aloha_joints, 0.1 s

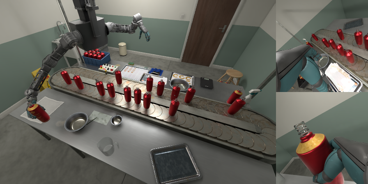R joints -42 40 46 56 -31 39 149, 215 -810 1011, 83 28 -47, 33 -95 1, 70, tips 15 6 124, 20 89 125, 3 92 125, -13 91 121. L joints 3 72 25 131 72 -92 32, 426 386 1348, 0 0 -100, -100 0 0, 96, tips 15 12 123, 21 -106 124, 4 -106 125, -13 -107 122. Torso joints 564. Base. Camera 1268 -698 1837, -47 54 -70, 76 65 -1
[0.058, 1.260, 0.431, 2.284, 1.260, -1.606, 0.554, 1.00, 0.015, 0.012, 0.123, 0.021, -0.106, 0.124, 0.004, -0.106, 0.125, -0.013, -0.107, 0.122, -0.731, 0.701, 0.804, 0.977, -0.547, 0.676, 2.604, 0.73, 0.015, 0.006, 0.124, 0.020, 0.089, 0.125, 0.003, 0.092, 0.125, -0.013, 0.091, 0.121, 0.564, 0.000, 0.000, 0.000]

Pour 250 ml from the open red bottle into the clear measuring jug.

[0.062, 1.266, 0.423, 2.281, 1.261, -1.599, 0.557, 1.00, 0.015, 0.012, 0.123, 0.021, -0.106, 0.124, 0.004, -0.106, 0.125, -0.013, -0.107, 0.122, -0.733, 0.705, 0.804, 0.980, -0.547, 0.672, 2.608, 0.58, 0.019, 0.040, 0.118, 0.020, 0.072, 0.124, 0.004, 0.082, 0.124, -0.013, 0.085, 0.121, 0.564, 0.034, 0.011, 0.000]
